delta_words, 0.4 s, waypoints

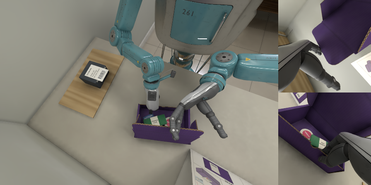R 11 598 158, 0 100 -1, -12 -1 -99, 0, tips 15 38 124, 21 49 125, 4 50 124. L 117 354 18, 3 -4 -100, 100 2 3, 96, tips 15 12 123, 19 -106 124, 4 -106 125. Base. Camera 657, -10 93 37, 99 10 0

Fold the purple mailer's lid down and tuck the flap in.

R right 1 down 10 away 2 tipaway 1t504530485i497478488m501492496 L right 2 down 10 away 15 tipnear 6t500499500i505499500m500500500 B500500500
